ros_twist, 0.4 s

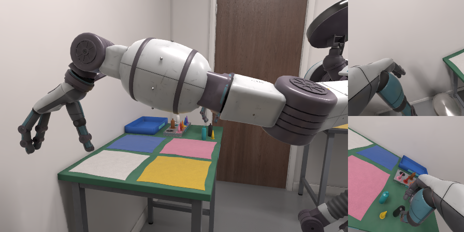R 658 -266 104, 0 1 -100, 99 -16 0, 36, tips 22 30 153, 30 87 155, 6 87 155. L 954 610 216, 0 0 -100, -98 -20 0, 119, tips 21 13 152, 30 -130 154, 6 -130 154. Base. Camera 535 1078 413, 25 -95 -21, -97 -25 0

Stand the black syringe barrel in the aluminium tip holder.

right_twist: {linear: {x: 0.000, y: -0.002, z: -0.050}, angular: {x: -0.02, y: 0.02, z: 0.00}}
right_gripper: {position: 0.036}
right_thumb: {thumb_x: 0.000, thumb_y: 0.000, thumb_z: 0.000}
right_index: {index_x: 0.000, index_y: 0.000, index_z: 0.000}
right_middle: {middle_x: 0.000, middle_y: 0.000, middle_z: 0.000}
left_twist: {linear: {x: 0.000, y: 0.000, z: 0.000}, angular: {x: 0.00, y: 0.00, z: 0.00}}
left_gripper: {position: 0.119}
left_thumb: {thumb_x: 0.000, thumb_y: 0.000, thumb_z: 0.000}
left_index: {index_x: 0.000, index_y: 0.000, index_z: 0.000}
left_middle: {middle_x: 0.000, middle_y: 0.000, middle_z: 0.000}
cmd_vel: {linear: {x: 0.000, y: 0.000}, angular: {z: 0.000}}
